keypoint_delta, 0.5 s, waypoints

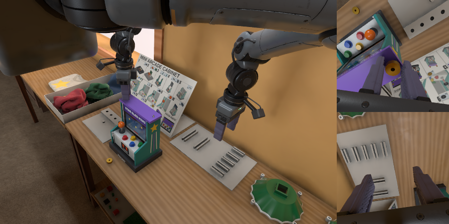R 218 467 529, 0 100 0, -72 0 -70, 68. L -146 476 741, 1 100 -1, -2 1 100, 31. Base. Camera 728, 3 60 80, 100 -6 0

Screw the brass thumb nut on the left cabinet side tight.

R500500500500499500500500500 L501500500497500495503500504 B500500500
